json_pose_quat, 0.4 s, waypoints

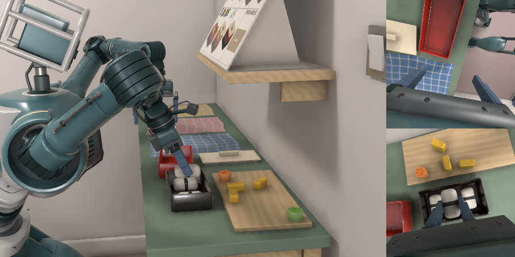R 370 -121 878, 42 -2 -91, -4 -100 0, 36. L 331 220 930, 0 0 -100, -100 9 0, 110. Base. Camera 193 -1305 1281, 16 96 -24, 99 -17 -2
{"right": {"position": [0.370, -0.121, 0.878], "rotation": [0.006, 0.976, -0.021, 0.216], "gripper": 0.036}, "left": {"position": [0.331, 0.220, 0.930], "rotation": [0.000, -0.674, 0.738, 0.001], "gripper": 0.110}, "base": [0.000, 0.000, 0.000]}

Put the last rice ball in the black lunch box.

{"right": {"position": [0.370, -0.121, 0.860], "rotation": [0.007, 0.977, -0.024, 0.214], "gripper": 0.035}, "left": {"position": [0.331, 0.220, 0.929]}, "base": [-0.001, 0.000, 0.000]}
